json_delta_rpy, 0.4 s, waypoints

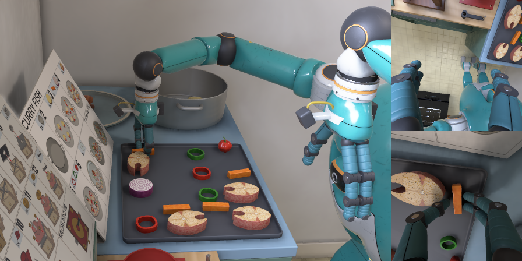R 564 -313 23, -1 -2 -100, 5 -100 2, 24, tips 0 -21 145, 12 20 146, -12 20 146. L 376 244 264, 0 0 -100, 0 -100 0, 126, tips 0 75 145, 12 -74 147, -12 -74 147. Base. Camera 776 783 651, -27 -85 -45, -96 26 8

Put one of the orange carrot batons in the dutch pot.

{"right": {"position": {"x": 0.2, "y": -0.3, "z": -0.8}, "grip": 0.14, "thumb": {"thumb_x": 0.0, "thumb_y": 1.6, "thumb_z": -0.1}, "index": {"index_x": 0.0, "index_y": -1.0, "index_z": 0.0}, "middle": {"middle_x": 0.0, "middle_y": -1.0, "middle_z": 0.0}}, "left": {"position": {"x": 0.0, "y": 0.1, "z": 0.0}}, "base": {"forward": -0.1, "left": -0.2, "turn_left": 0.0}}
